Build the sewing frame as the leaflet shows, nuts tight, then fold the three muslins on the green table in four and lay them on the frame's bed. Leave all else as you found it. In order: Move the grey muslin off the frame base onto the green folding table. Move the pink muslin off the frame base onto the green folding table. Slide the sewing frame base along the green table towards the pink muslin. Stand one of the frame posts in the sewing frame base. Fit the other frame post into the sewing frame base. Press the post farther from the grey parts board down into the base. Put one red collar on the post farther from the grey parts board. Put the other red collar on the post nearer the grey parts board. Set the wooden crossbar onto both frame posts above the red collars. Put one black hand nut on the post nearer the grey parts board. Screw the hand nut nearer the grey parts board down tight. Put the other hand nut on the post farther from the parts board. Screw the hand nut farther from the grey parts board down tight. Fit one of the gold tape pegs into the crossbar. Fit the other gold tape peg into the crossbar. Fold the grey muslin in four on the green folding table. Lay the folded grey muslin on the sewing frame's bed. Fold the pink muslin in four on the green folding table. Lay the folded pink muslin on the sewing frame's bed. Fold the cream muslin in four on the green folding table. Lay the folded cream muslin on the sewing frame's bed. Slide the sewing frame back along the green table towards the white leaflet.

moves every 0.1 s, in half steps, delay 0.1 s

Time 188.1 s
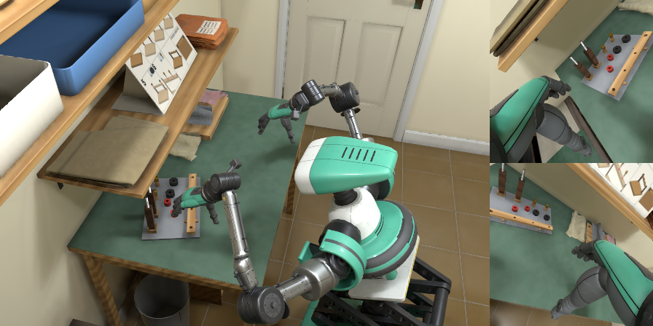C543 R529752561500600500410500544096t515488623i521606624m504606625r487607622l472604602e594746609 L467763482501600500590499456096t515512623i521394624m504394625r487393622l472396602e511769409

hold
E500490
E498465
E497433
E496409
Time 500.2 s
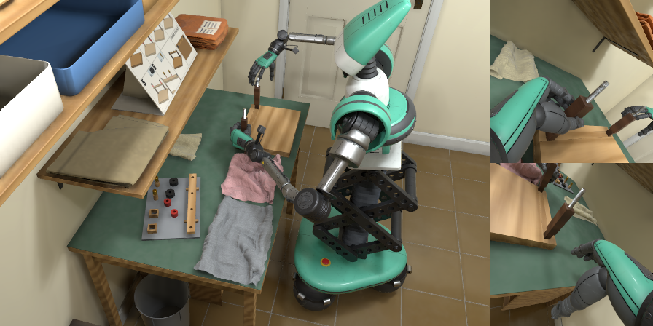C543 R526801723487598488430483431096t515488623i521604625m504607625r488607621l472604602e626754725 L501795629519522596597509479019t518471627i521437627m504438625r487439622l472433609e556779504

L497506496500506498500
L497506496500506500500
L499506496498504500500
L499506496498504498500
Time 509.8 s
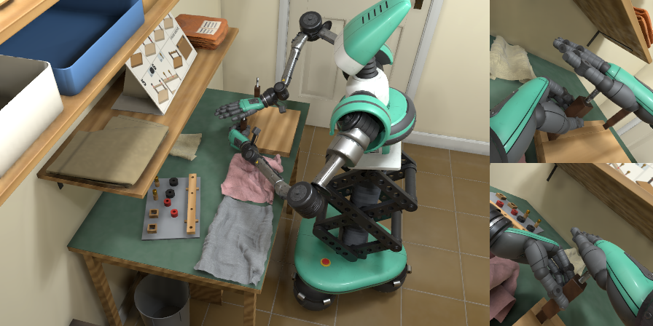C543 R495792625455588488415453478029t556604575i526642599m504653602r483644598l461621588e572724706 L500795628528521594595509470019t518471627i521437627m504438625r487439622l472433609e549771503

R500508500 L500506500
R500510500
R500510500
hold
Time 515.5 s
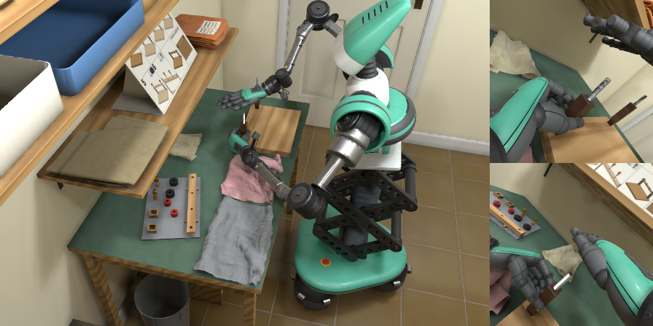C543 R499781630461592490411460480029t556604575i526642599m504653602r483644598l461621588e577712708 L500801628528522593595508469019t518471627i521437627m504438625r487439622l472433609e550774504

R524470547500504500500
R528474552500504500500
R531476558500504502500
R533480566500504502500
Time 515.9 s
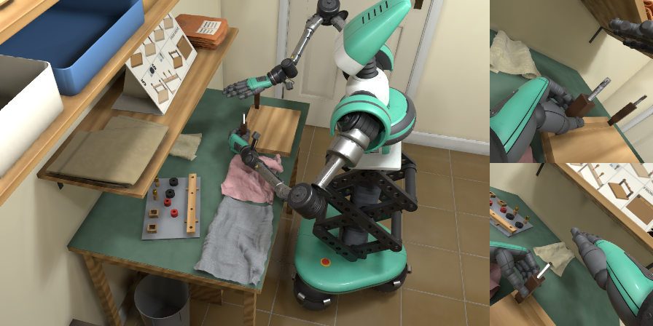C543 R505774640460591491410459482029t556604575i526642599m504653602r483644598l461621588e589710715 L500801628528522593595508469019t518471627i521437627m504438625r487439622l472433609e550774504

R535486565500504500500
R529492554
R520494539500502500500
R509498521
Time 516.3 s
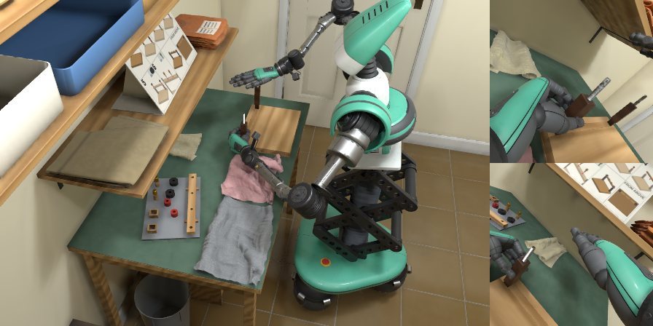C543 R511771653459591492411458484029t556604575i526642599m504653602r483644598l461621588e605713722 L500801628528522593595508469019t518471627i521436627m504438625r487439622l472433609e550774504

hold
hold
hold
R500500500
hold
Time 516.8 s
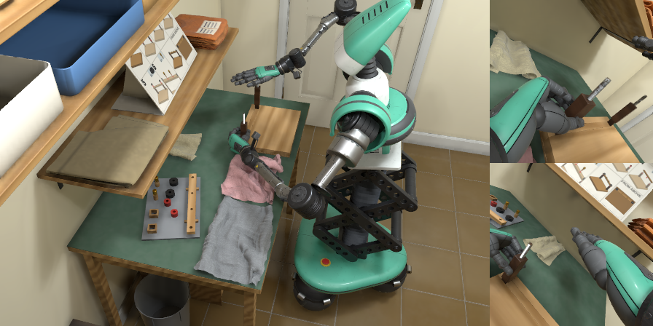C543 R512771654459591492410458485029t556604575i526642599m504653602r483644598l461621588e609714724 L500801628528522593595508469019t518471627i521437627m504438625r487439622l472433609e550774504

hold
L500502500
L500498500
L500496498
L500494498
L500494500
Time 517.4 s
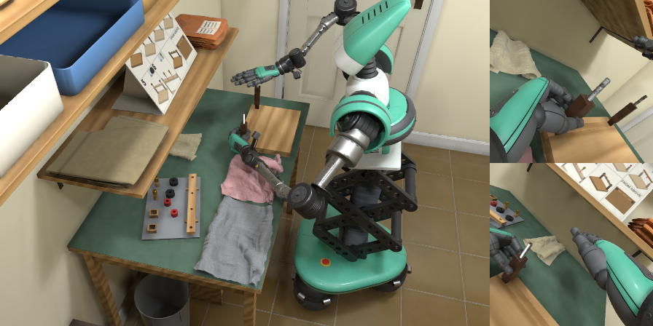C543 R512771654459591492410458485029t556604575i526642599m504653602r483644598l461621588e609714724 L500801628528522593595508469019t518471627i521437627m504438625r487439622l472433609e550774504

L500492500
hold
hold
hold
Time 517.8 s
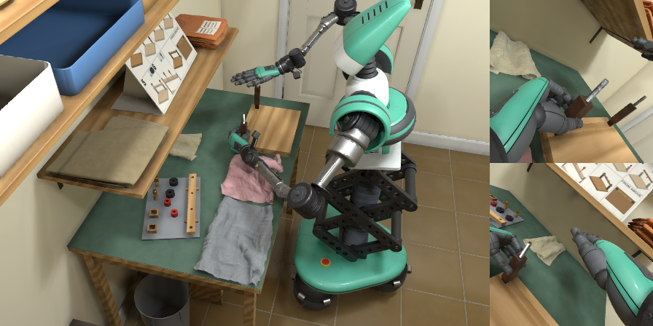C543 R512771654459591492410458485029t556604575i526642599m504653602r483644598l461621588e609714724 L500800628528522593595508469019t515471627i521437627m504438625r487439622l472433609e550773504

L500500500t500493498i500504499m500502499r500501500
Lt501500500i500501500m500501500r500501500
L500502500t500501500i500499500m500499500r500499500l500499500
L500504500t500501500i500498500m500498500r500498500l500498500
Lt500501500i500497500m500497500r500497500l500497500
Lt500502500i500497500m500496500r500496500l500496500
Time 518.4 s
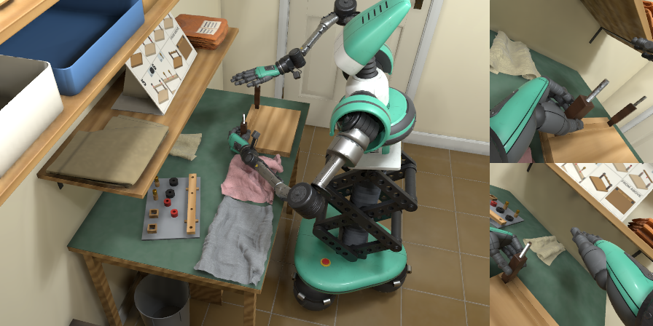C543 R512771654459591492410458485029t556604575i526642599m504653602r483644598l461621588e609714724 L500800628528522593595508469023t516474627i521435627m504436625r487438622l472432609e550774504

Lt500506498i500495499m500492500r500492500l500492500
Lt500507497i500492498m500487500r500488500l500488500
Lt500510497i500489498m500484500r500486500l500484500
Lt500507499r500489500l501491500
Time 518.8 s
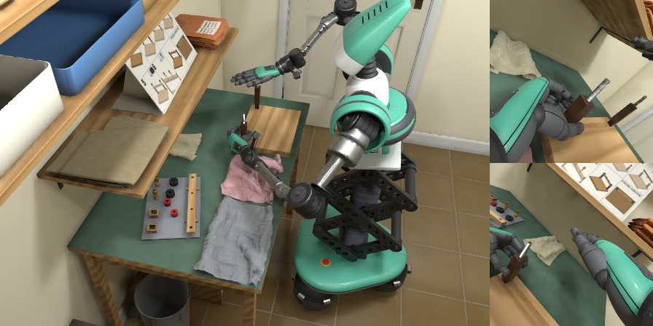C543 R512771654459591492410458485029t556604575i526642599m504653602r483644598l461621588e609714724 L500801628528522593595508469037t516480625i521429626m504426625r487428622l472421610e550774504

Lt500504500m500495500r500495500l500496499
Li500499500m500501500r500500499l500502499
Lt500499500m500504500r500501500l500503500
Lm500504500r500501500l500504500
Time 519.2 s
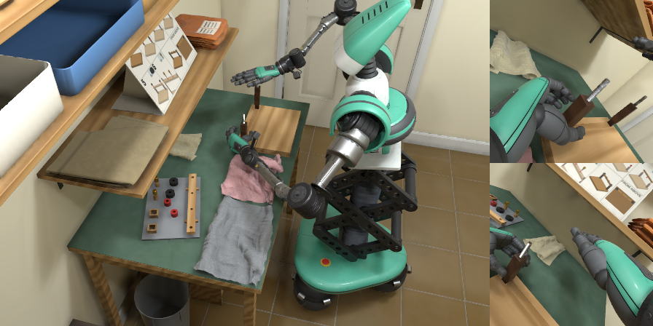C543 R512771654459591492410458485029t556604575i526642599m504653602r483644598l461621588e609714724 L500801628528522593595508469050t515485625i521422625m504419625r487421622l472415609e550774504

Ll500504500
hold
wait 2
Le492490499
hold
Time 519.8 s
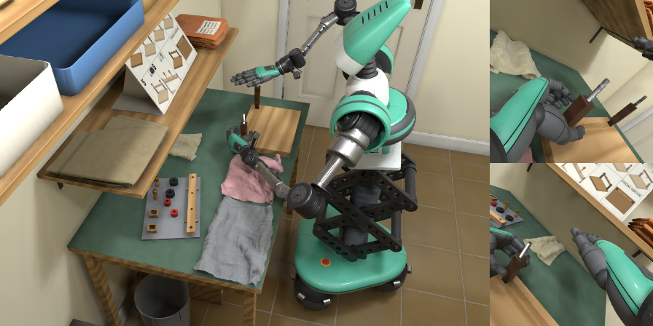C543 R512771654459591492410458485029t556604575i526642599m504653602r483644598l461621588e609714724 L500801628528522593595508469047t515484625i521422625m504422625r487422622l472420609e550774504

Le488484498
Le486482500
Le486480500
Le486480500
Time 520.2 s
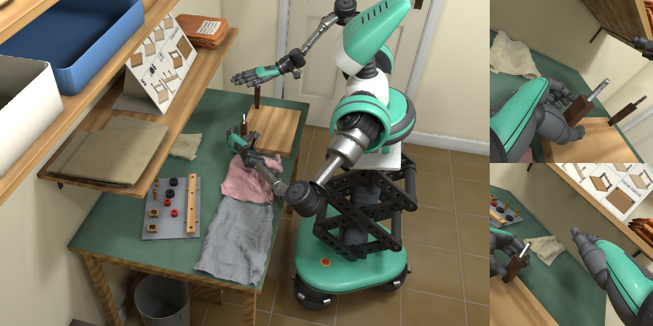C543 R512771654459591492410458485029t556604575i526642599m504653602r483644598l461621588e609714724 L500801628528522593595508469047t515484625i521422625m504422625r487422622l472420609e548771504

L500500498e484478501
Le484476501
Le480472503
L500498500502500500500e478468503
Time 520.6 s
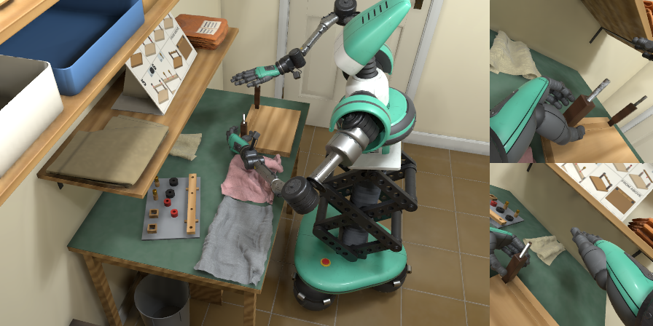C543 R512771654459591492410458485029t556604575i526642599m504653602r483644598l461621588e609714724 L500801628528522593595508469047t515484625i521422625m504422625r487422622l472420609e545766504

Le475464506
Le473460508
L499498496498500500500
L499496492494500499500e495478495
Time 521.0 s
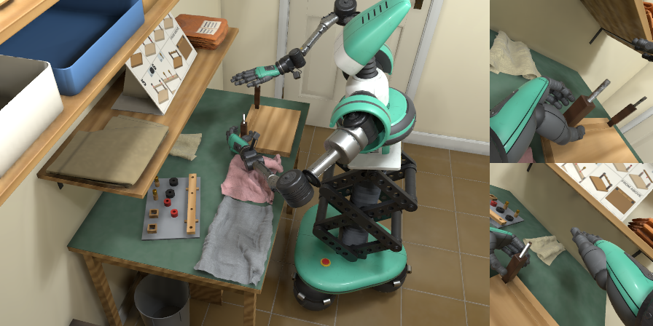C543 R512771654459591492410458485029t556604575i526642599m504653602r483644598l461621588e609714724 L500801628528522593595508469047t515484625i521422625m504422625r487422622l472420609e540759505

L498496486490500500500e502482488
L495492483486500500500e505480483
L494490475482500501500e512480476
L491484469478500499500e516478473
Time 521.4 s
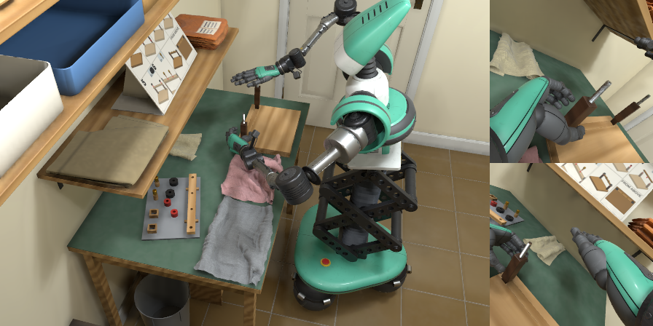C543 R512772654459591492410458485029t556604575i526642599m504653602r483644598l461621588e609714724 L500800625528528592595506469047t515484625i521422625m504422625r487422622l472420609e540755503

L490486463476498500500e522482470
L490484461474498500500e528492469
L489484457474502502500e522484472
L485484454474508504500
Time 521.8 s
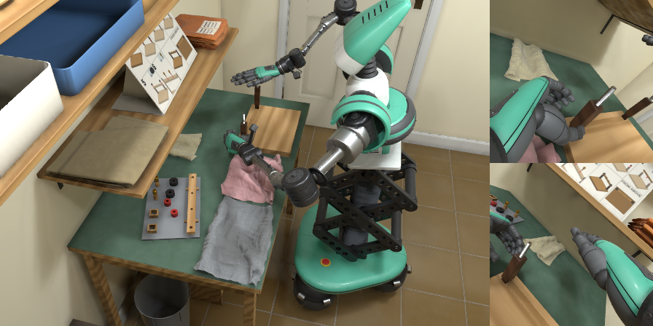C543 R512771654459591492410458485029t556604575i526642599m504653602r483644598l461621588e609714724 L498798618528542586595501469047t515484625i521422625m504422625r487422622l472420609e544752497

L484480452476512504500
L484476452476514504500
L484476448476512504500
L483476446476512504500
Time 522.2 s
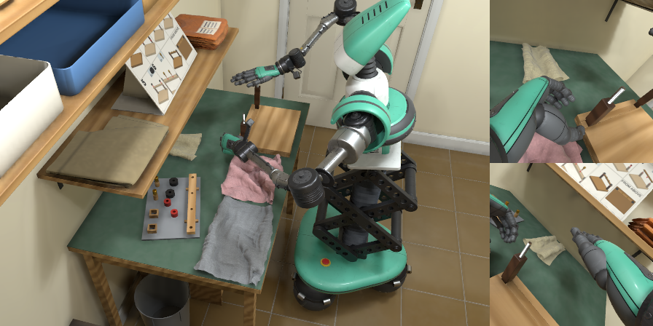C543 R512771654459591492410458485029t556604575i526642599m504653602r483644598l461621588e609714724 L494794608532558575593497463047t515484625i521422625m504422625r487422622l472420609e547747493

L481478446476514504500
L481482446474514504500
L479486445474512504500
L479488445476512504500
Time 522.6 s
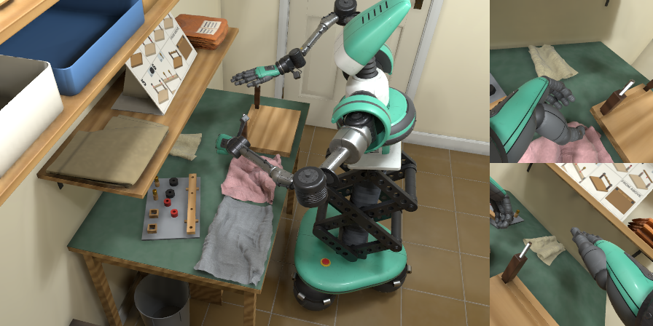C543 R512771654459591492410458485029t556604575i526642599m504653602r483644598l461621588e609714724 L491791596537570561589493455047t515484625i521422625m504422625r487422622l472420609e549744490

L481492444478506503500
L481496446479496505500
L481498444479486507500
L481498444479484509500
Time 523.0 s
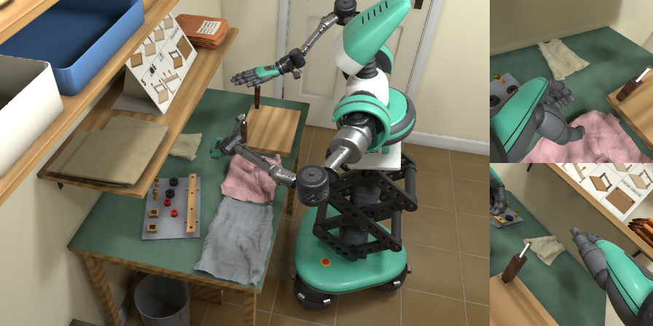C543 R512771654459591492410458485029t556604575i526642599m504653602r483644598l461621588e609714724 L487789584536580547588488454047t515484625i521422625m504422625r487422622l472420609e551741489

L479500445479484509500
L475502445479484509500e511484492
L473504447479484509500
L471504446479484509500
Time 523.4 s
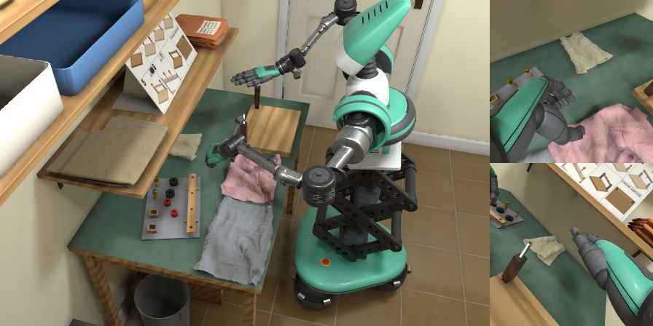C543 R512771654459591492410458485029t556604575i526642599m504653602r483644598l461621588e609714724 L482790572526589539593488466047t515484625i521422625m504422625r487422622l472420609e555738486

L471506446479484507500
L469506446481484507500
L469510446481484509500
L467512446479484509500
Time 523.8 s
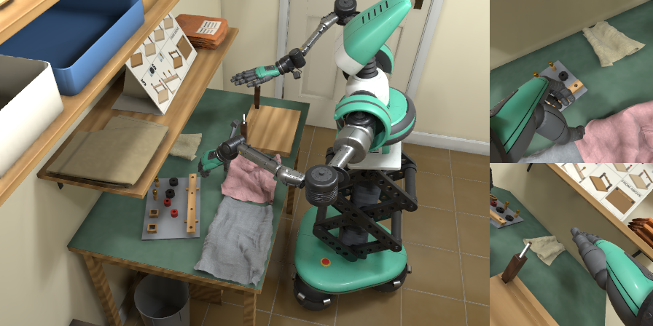C543 R512771654459591492410458485029t556604575i526642599m504653602r483644598l461621588e609714724 L475791560517595528597489479047t515484625i521422625m504422625r487422622l472420609e556737485

L465512445479484509500
L465514447479484509500
L466516449479484509500
L466518451481484507500
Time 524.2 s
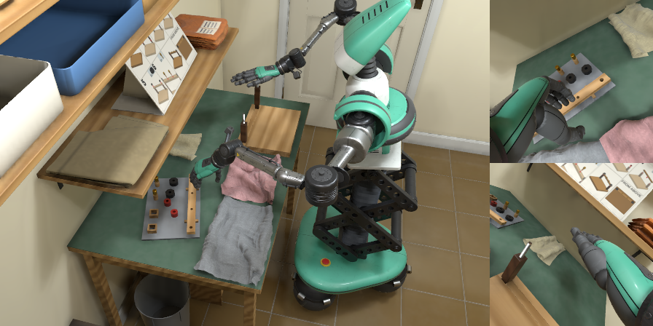C543 R512771654459591492410458485029t556604575i526642599m504653602r483644598l461621588e609714724 L468794549508599515599493491047t515484625i521422625m504422625r487422622l472420609e556738485

L469516456483486507500
L474514464487490506500
L480512473489492506500
L484510478490494504500
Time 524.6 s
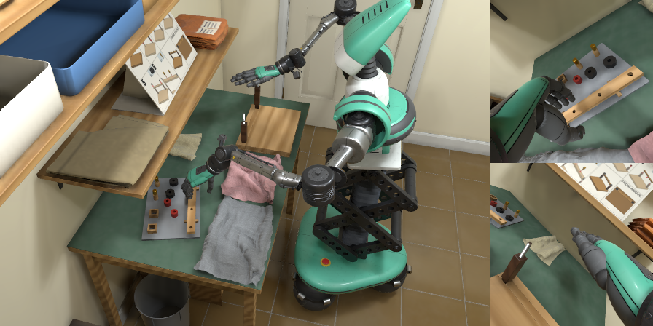C543 R512771654459591492410458485029t556604575i526642599m504653602r483644598l461621588e609714724 L461798539502600504600498502047t515484625i521422625m504422625r487422622l472420609e554739487

L492506487
L497502494498498500500
hold
hold
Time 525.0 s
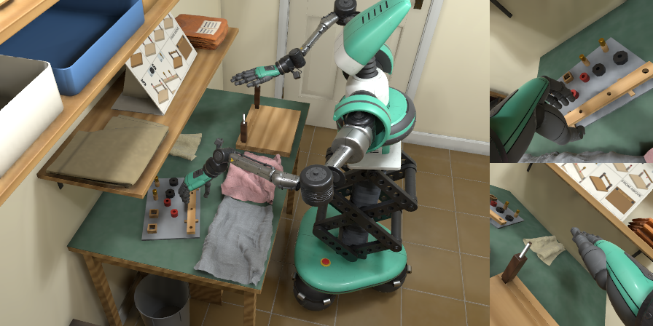C543 R512771654459591492410458485029t556604575i526642599m504653602r483644598l461621588e609714724 L459799536501600500600499505047t515484625i521422625m504422625r487422622l472420609e553739487

hold
Lt500504500i501494501m500498500r500503499
Lt499513501i502485502m501490501r501517492l502510499
Lt500522500i502477500m502480501r502533474l505530489
Lt500523498i502479498m502476500r502534457l506540468
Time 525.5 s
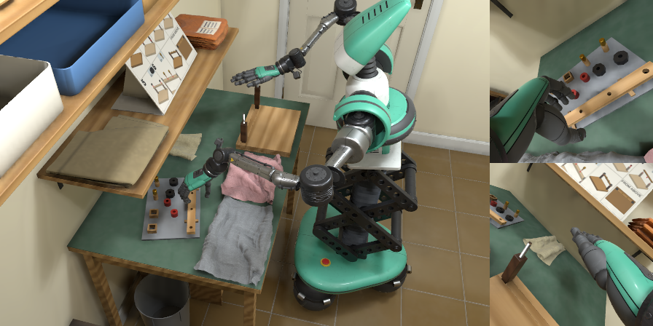C543 R512771654459591492410458485029t556604575i526642599m504653602r483644598l461621588e609714724 L459799536501600500600499505063t515492625i522411627m504416626r488433617l474425609e553739487

Lt500516497i501487497m502482499r503519455l504529456
Lt500508498r501506471l502511465
Ll501501484
Lr500499497
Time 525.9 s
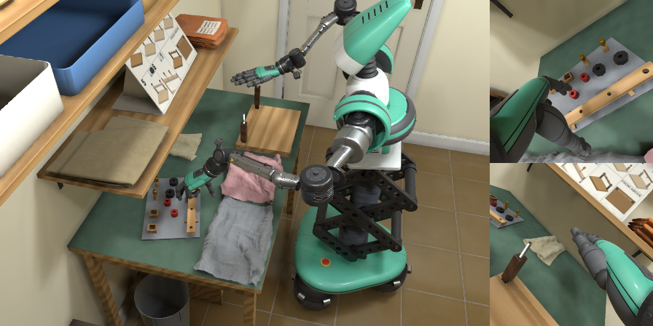C543 R512771654459591492410458485029t556604575i526642599m504653602r483644598l461621588e609714724 L459799536501600500600499505096t515512623i523395624m507395626r490460569l478461564e553739487

R500500502 Lr500500498l501500498
R500498512500502502500
R497494533502506502500 Ll500500498
R496490561507512503500 Ll500500498
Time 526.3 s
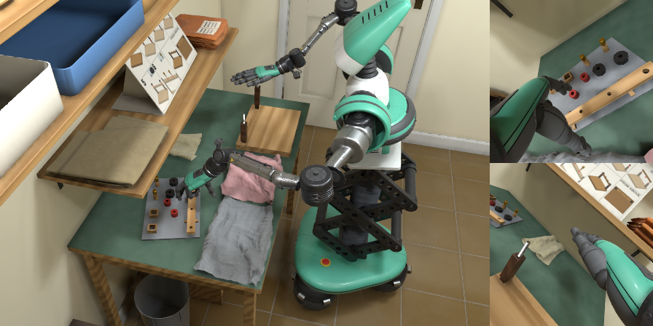C543 R512771656458591493411458485029t556604575i526642599m504653602r483644598l461621588e609715724 L459799536501600500600499505096t515512623i523394624m507394626r490460566l479461562e553739487

R496488588511516502500
R501488607511520502500
R506490616509520503500e572544509
R512496614507520503500e576552506
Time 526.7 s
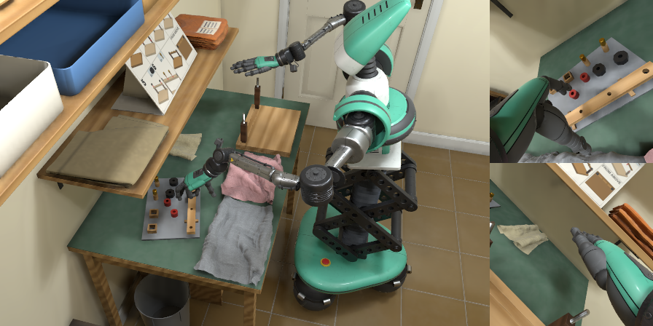C543 R511769675457590504410457494029t556604575i526642599m504653602r483644598l461621588e619719726 L459799536501600500600499505096t515512623i523394624m507394626r490460566l479461560e553739487

R514504599504516501500e565570504
R514512579500512500500e555586499
R510520553496504501500e540594494 Le500492502
R502522524494498501500e520598489
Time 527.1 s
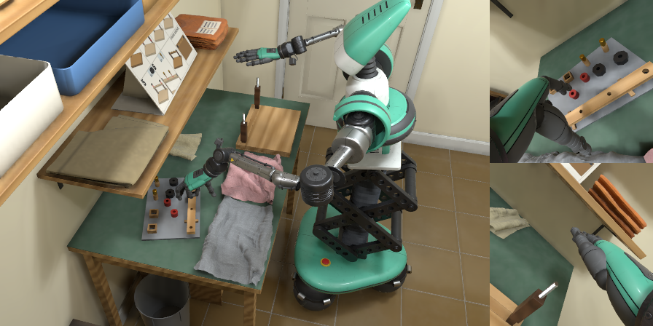C543 R514771695457590509410456502029t556604575i526642599m504653602r483644598l461621588e633734727 L459799536501600500600499505096t515512623i523394624m507394626r490460566l479461560e553739487

R491520495492492503500e502594486
R488522478494488503500e489586483
R483514466494484503500e483574484
R482508462494484503500e477560485
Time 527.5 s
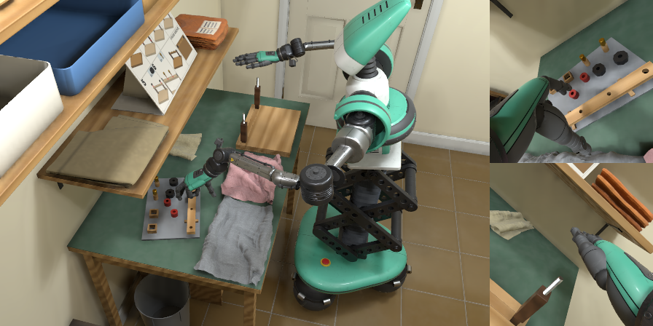C543 R513775693455589502411455498029t556604575i526642599m504653602r483644598l461621588e635753724 L459799536501600500600499505096t515512623i523394624m507394626r490460566l479461560e553738487

R486502466497488505500e482542487
R493502479498494502500e489526492
R496498490
hold
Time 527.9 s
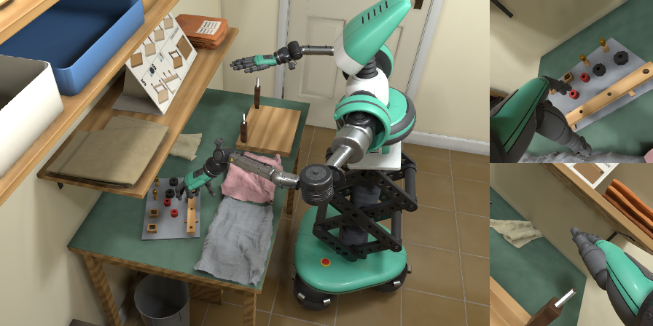C543 R510776687454588497412453493029t556604575i526642599m504653602r483644598l461621588e631762722 L459799536501600500600499505096t515512623i523394624m507394626r490460566l479461560e553738487

R500500500
hold
hold
R500510500
R500522500
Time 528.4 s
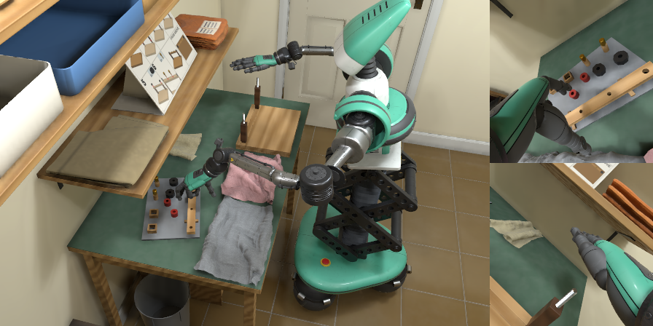C543 R510776687453588497412453493029t556604575i526642599m504653602r483644598l461621588e631763721 L459799536501600500600499505096t515512623i523394624m507394626r490460566l479461560e553738487

R500532502498498500500
R500536502
R500538500500500502500
R500540500
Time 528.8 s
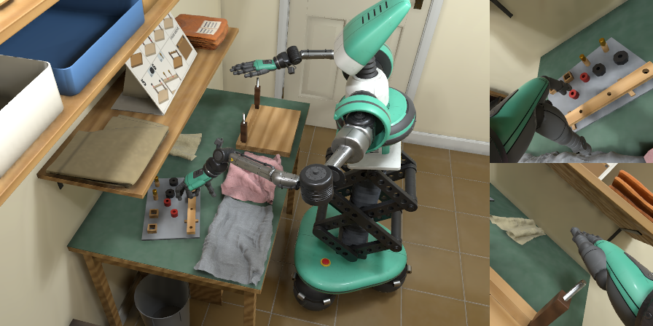C543 R510783687453588495412453492029t556604575i526642599m504653602r483644598l461621588e632765720 L459799536501600500600499505096t515512623i523394624m507394626r490460566l479461560e553738487

R500536502
R500530502
R500518500
hold
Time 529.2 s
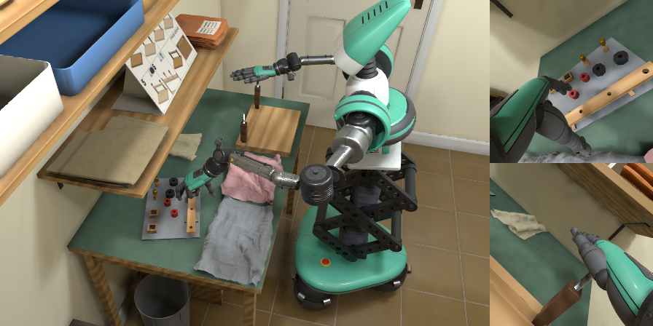C543 R510790687453588496412453492029t556604575i526642599m504653602r483644598l461621588e634769718 L459799536501600500600499505096t515512623i523394624m507394626r490460566l479461560e553738487

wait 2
R500502500
R500504500
R500506500
R500508500
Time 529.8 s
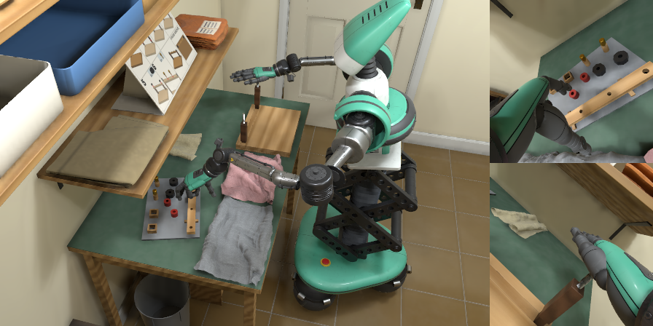C543 R510791687453588496412453492029t556604575i526642599m504653602r483644598l461621588e634769718 L459799536501600500600499505096t515512623i523394624m507394626r490460566l479461560e553738487

R502508500
R502508500
R500508500
R500508500
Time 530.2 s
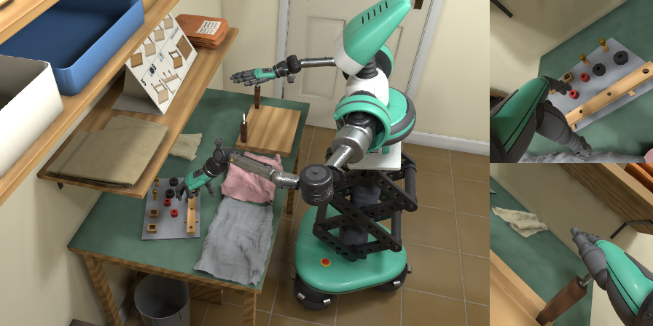C543 R510793687453588496412453492029t556604575i526642599m504653602r483644598l461621588e634770717 L459799536501600500600499505096t515512623i523394624m507394626r490460566l479461560e553738487

R500510500
R500514500
R500516500
R500518500
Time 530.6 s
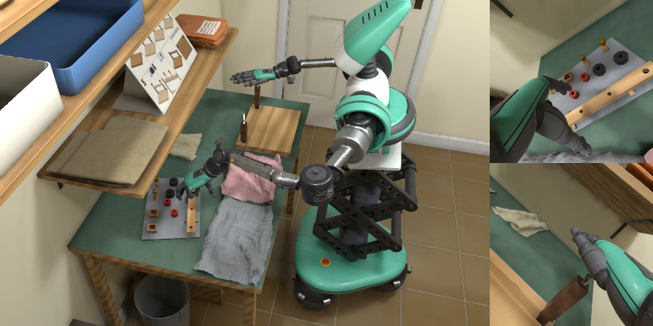C543 R510793687453588496412452492029t556604575i526642599m504653602r483644598l461621588e634771717 L459799536501600500600499505096t515512623i523394624m507394626r490460566l479461560e553738487

R500520500
hold
R500516500498500500500
hold
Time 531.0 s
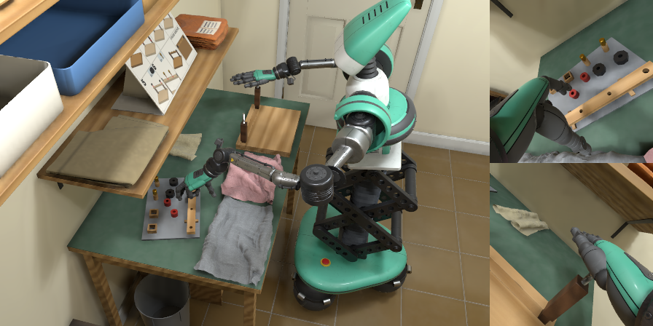C543 R510794687453588497412453492029t556604575i526642599m504653602r483644598l461621588e634771717 L459799536501600500600499505096t515512623i523394624m507394626r490460566l479461560e553738487

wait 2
R500514500
R500516500
R500518500
R500520500
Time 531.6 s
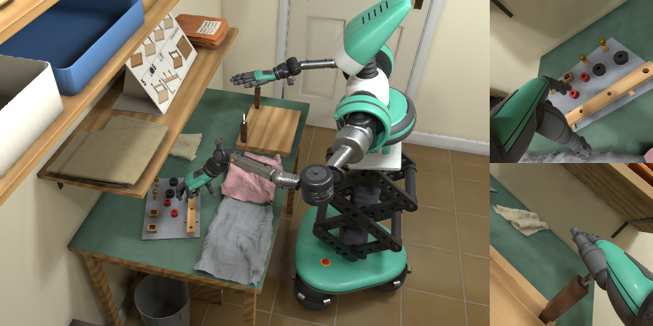C543 R510795687453588496412452492029t556604575i526642599m504653602r483644598l461621588e634771717 L459799536501600500600499505096t515512623i523394624m507394626r490460566l479461560e553738487

R500520502
R500520502
R500520500
R500522500
